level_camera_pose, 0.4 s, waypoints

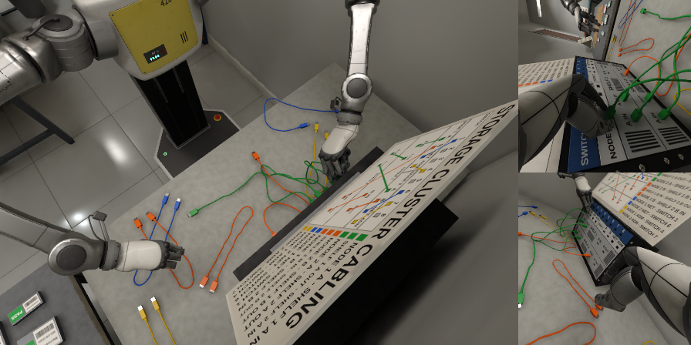R -237 748 75, 25 97 4, 97 -25 -5, 14, tips 15 29 134, 17 72 136, 7 47 80, -11 44 71. L 224 718 286, 36 75 -55, 78 8 62, 11, tips 16 -33 133, 16 -73 136, 7 -47 72, -11 -46 65. Base. Camera 941, -1 93 38, 100 1 0
R441687269525597504597475495014t500500500i500500500m500500500r500500500 L556679321536575445578508562011t500500500i500500500m500500500r500500500 B500500500

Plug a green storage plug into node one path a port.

R441687269525597504597475496014i500499500m500499499 L555680323537575445578507562016t499503502i500501501m499500506r500502506
